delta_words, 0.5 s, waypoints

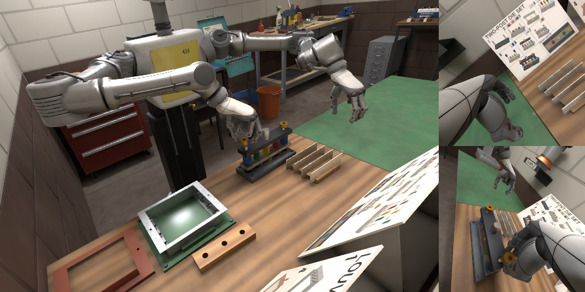R 29 382 634, -1 100 0, 99 1 -16, 20, tips 15 30 134, 27 66 136, 6 67 135, -11 46 60. L 384 402 757, 0 100 0, -50 0 87, 60, tips 12 -13 134, 25 -88 136, 7 -89 135, -11 -43 71. Base. Camera 534, -7 53 85, 99 13 0

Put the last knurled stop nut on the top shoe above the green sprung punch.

R right 4 down 6 away 6 ccw 1 tipright 1 close 15t504533486i495480492m499485493r500500500 L right 0 open 1t500500500i500500500r500500499 B500500500
